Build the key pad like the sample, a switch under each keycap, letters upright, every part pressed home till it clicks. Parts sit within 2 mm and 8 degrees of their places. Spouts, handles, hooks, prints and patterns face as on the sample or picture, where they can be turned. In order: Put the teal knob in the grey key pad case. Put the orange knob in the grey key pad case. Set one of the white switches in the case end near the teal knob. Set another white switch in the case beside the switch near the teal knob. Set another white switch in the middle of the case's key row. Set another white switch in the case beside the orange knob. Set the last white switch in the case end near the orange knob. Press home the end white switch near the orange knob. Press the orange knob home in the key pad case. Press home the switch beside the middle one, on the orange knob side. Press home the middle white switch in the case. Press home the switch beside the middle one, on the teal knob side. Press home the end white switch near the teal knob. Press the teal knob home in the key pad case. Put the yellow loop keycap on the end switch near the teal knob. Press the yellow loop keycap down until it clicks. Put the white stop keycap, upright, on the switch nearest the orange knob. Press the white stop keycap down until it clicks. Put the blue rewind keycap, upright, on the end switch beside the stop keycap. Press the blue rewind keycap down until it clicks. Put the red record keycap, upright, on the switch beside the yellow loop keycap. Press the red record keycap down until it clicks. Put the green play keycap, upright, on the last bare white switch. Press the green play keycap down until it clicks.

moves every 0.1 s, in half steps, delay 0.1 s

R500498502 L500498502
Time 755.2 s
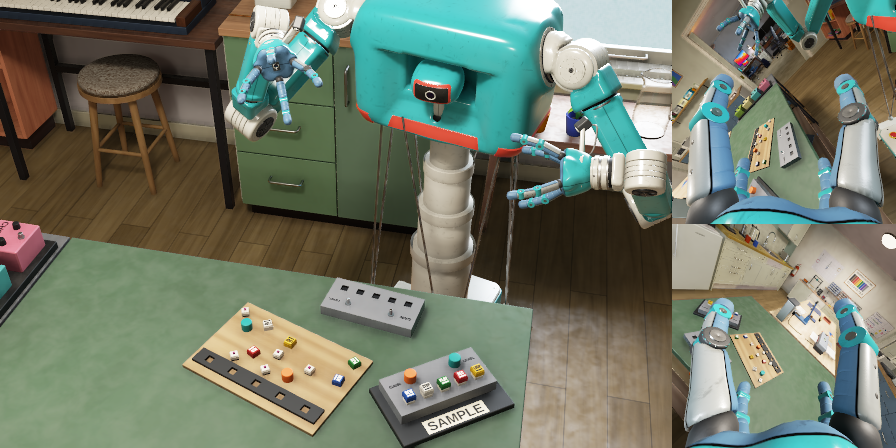C538 R470684587511518402402516491126t500427623i572500623m500572623r428500623e447740663 L579712557409520537537497593126t500573623i573500623m500427623r427500623e656749582

Ri502500499r498500499
Ri509500496r491500496
Ri512500494r488500494
Ri519500488r481500488
Ri515500490r485500490
Ri511500492r489500492
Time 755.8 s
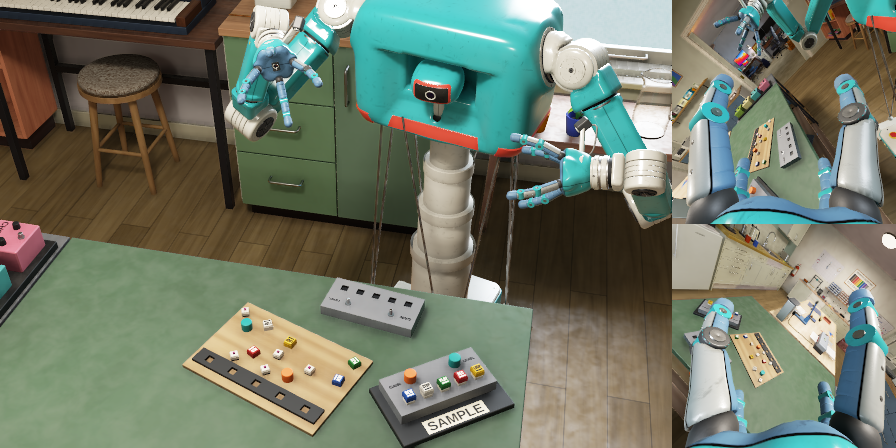C538 R470684587511518402402516491126t500427623i587500615m500572623r413500615e447740663 L579712557409520537537496593126t500573623i573500623m500427623r427500623e656749582

Ri506500495r494500495
hold
Rt500501500m500499500
R502496502t500509500m500491500
R502494502t500512500m500488500
Rt500511500m500489500
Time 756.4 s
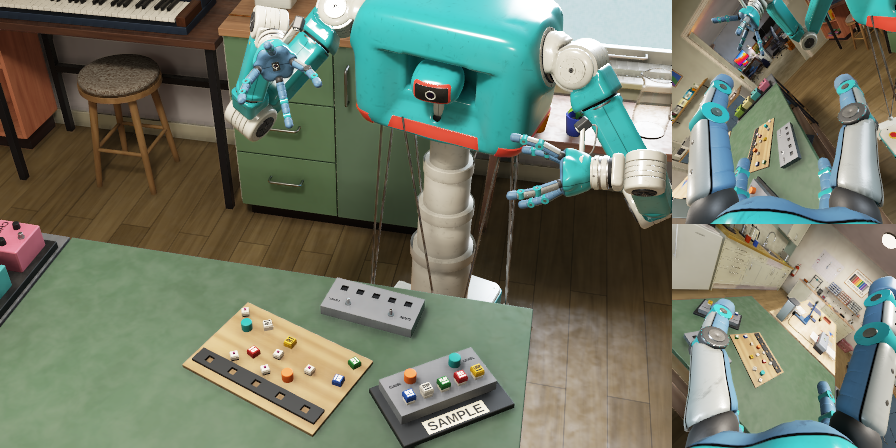C538 R470684587511518402402516491126t500430623i596500609m500570624r404500609e447740663 L579712557409520537537496593126t500573623i573500623m500427623r427500623e656749582

R500496500t500508499m500490499
Rt500506500m500490500
R500496502t500505500m500489500
Rt500506500m500488500
Rt500507500m500489500
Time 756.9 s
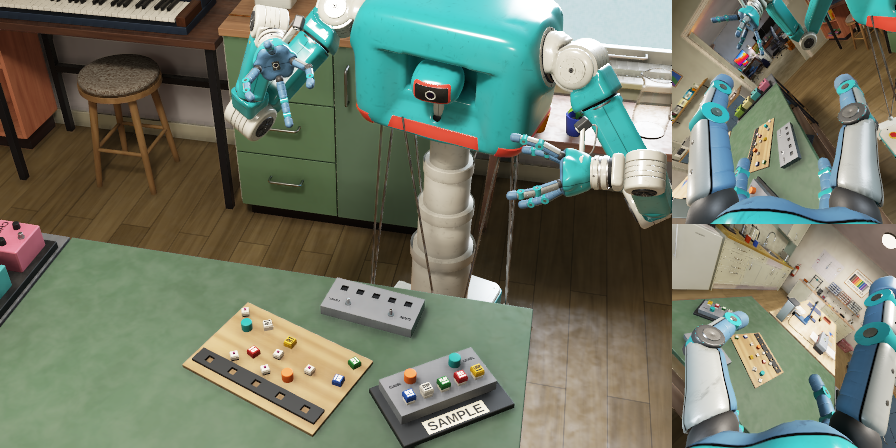C538 R470683587511518402402516491092t500445623i596500609m500550623r404500609e447739663 L579712557409520537537496593126t500573623i573500623m500427623r427500623e656749582

Rt500508500m500489500
R503496504t500508500m500488500
Rt500507500m500488500
R500496502t500507500m500487500
Rt500511500m500488500
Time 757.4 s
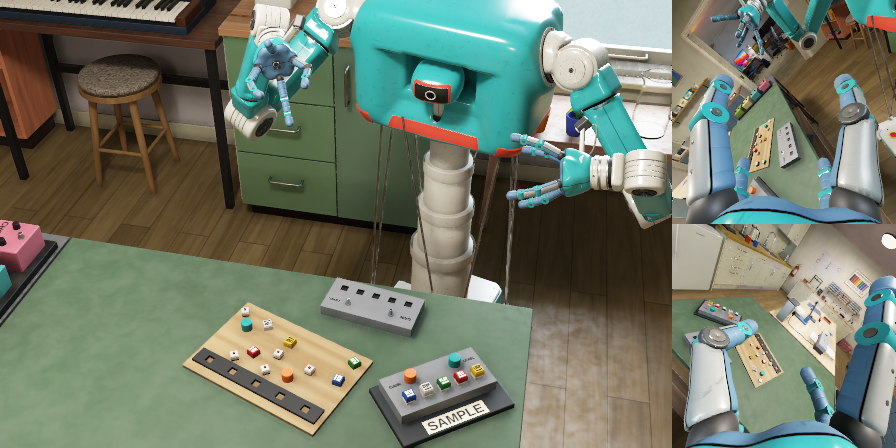C538 R470683587511518402402516491066t500456623i596500609m500535624r404500609e447739662 L579712557409520537537496593126t500573623i573500623m500427623r427500623e656749582

Rt500512500m500494500
Rt500512500m500495500
R502496502t500510500m500498500 L502496502
R502486502t500503499i498500502m500492498r502500502e504492497 L502486502e500488500
R502468502t500503500i501500500m500499500r499500500e510476496 L500470502e500472500
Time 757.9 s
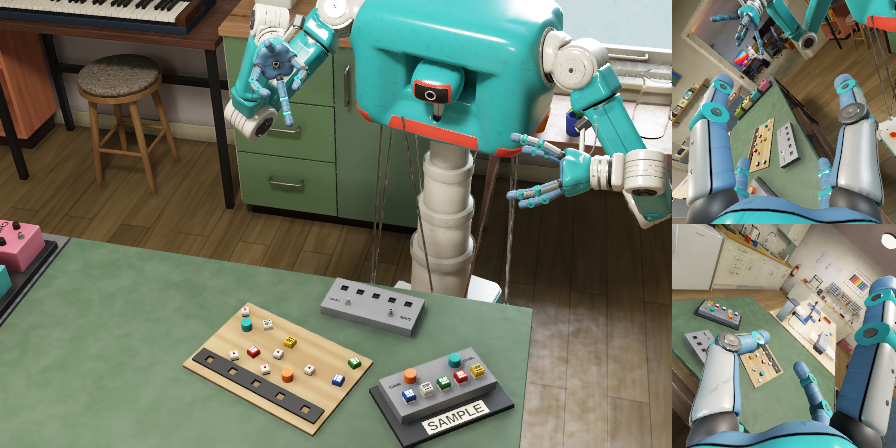C538 R470683587511518402402516491037t500473623i596500609m500524624r404500609e447738662 L579712557409520537537496593126t500573623i573500623m500427623r427500623e656748582

R500454502t500503499i500500501m500497499r500500501e511462494 L500454502e502458500
R500448502t500504499i498500502m500497499r502500502e509458494 L500450502e502454500
R500452502t500501500i500500499m500500499r500500499e510460496 L500452500e502454500
R500462502t500501501i501500499m500503501r499500499e512468500 L500460500e503458504
R500480500e512484502 L502478502e503474506
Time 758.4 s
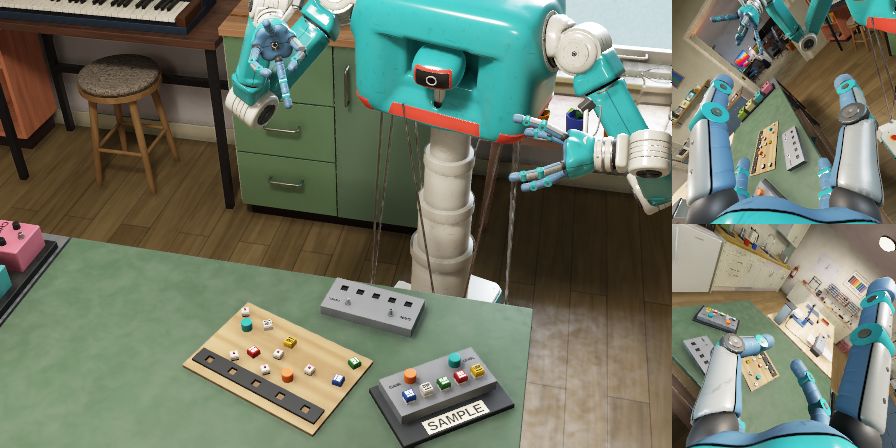C538 R470672587512518402402516491030t500476622i595500609m500520622r405500609e449729661 L579701557409520537537496593126t500573623i573500623m500427623r427500623e657739582

Ri503500497r497500497
Ri503500497m500501500r497500497 L500498500
hold
hold
hold
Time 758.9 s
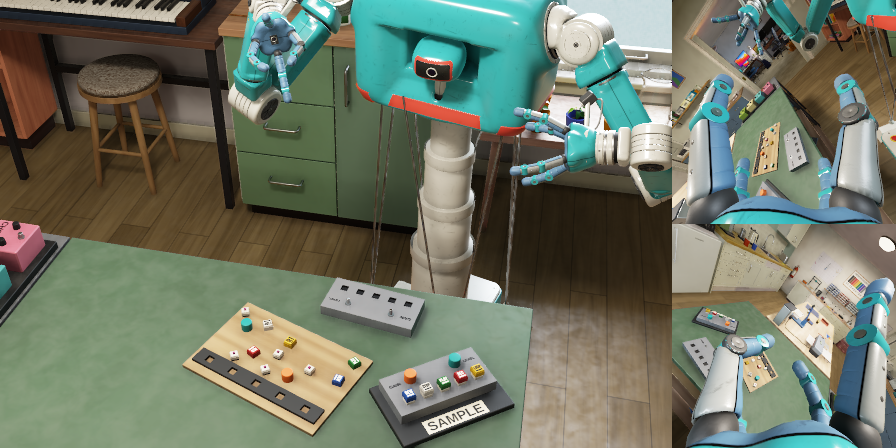C538 R470670587511518402402516491033t500477623i594500610m500523623r406500610e451727661 L579699557409520537537496593126t500573623i573500623m500427623r427500623e657735583

B502500504
R500496502 B507500514
L500498500 B514500530
R502498498 L502498500 B521501545
L502500498 B527502556
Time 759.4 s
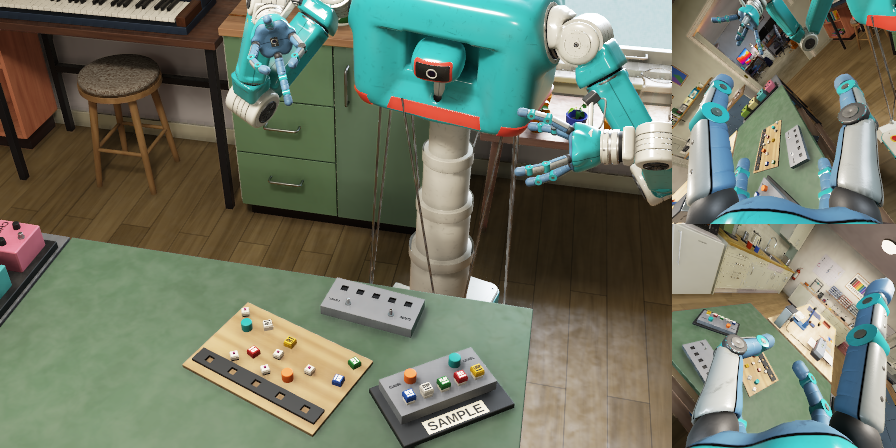C538 R472669579517518403402516486033t500477623i594500610m500523623r406500610e449727648 L583699555407520532532497595126t500573623i573500623m500427623r427500623e660735585

B532504564
R502498498 L502498500 B535505567
B537507565
B538509559
B536510552
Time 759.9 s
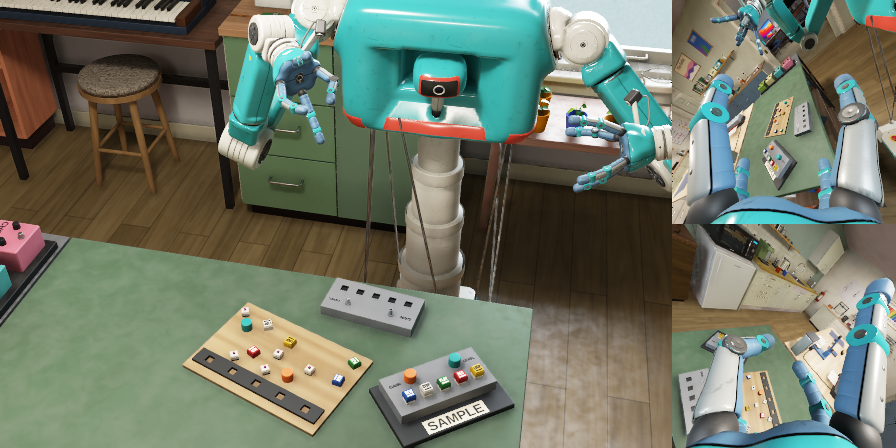C538 R490669545540518410409516462033t500477623i594500610m500523623r406500610e450727609 L604699549402520508507497600126t500573623i573500623m500427623r427500623e670735597

B532512545
B528513535
L500498500 B523515524
R498498502 B517516512
R495498505 L496496501 B511517497
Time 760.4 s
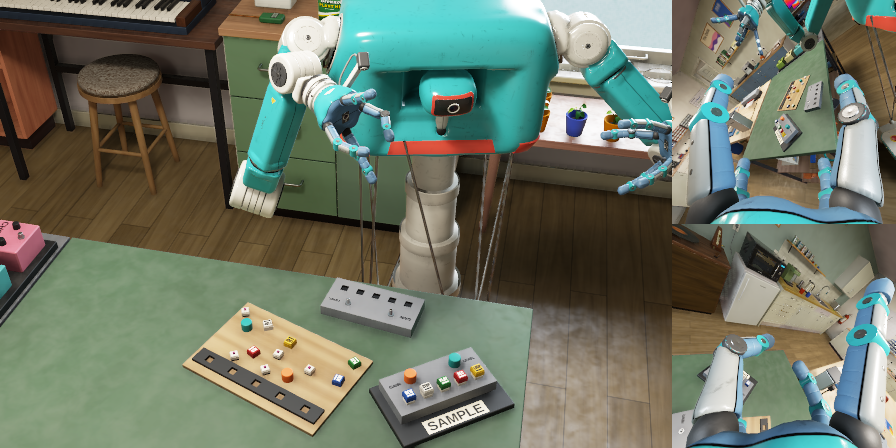C538 R513670516560518422420516442033t500477623i594500610m500523623r406500610e458727569 L622699545403520485484496599126t500573623i573500623m500427623r427500623e675735607

R497496507 L497494505
R499494508 L499496506
hold
hold
hold
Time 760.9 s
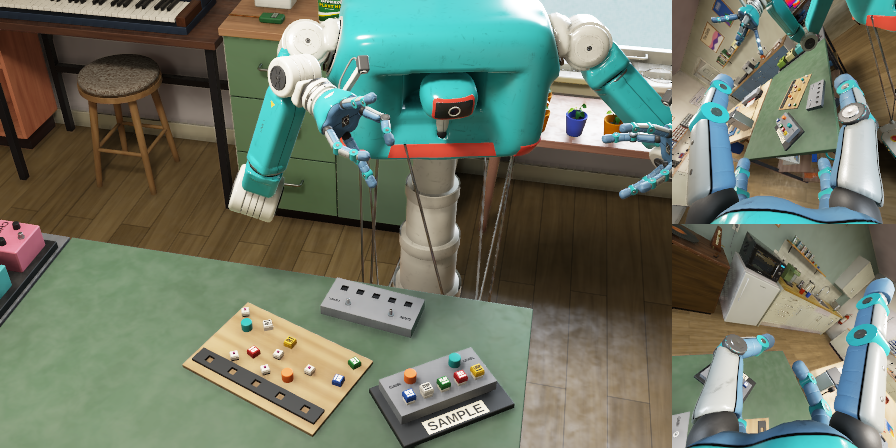C538 R511669515559518421419516443033t500477623i594500610m500523623r406500610e457727568 L620699543403520487486496599126t500573623i573500623m500427623r427500623e675735604

R500498500
hold
hold
L501496504
hold
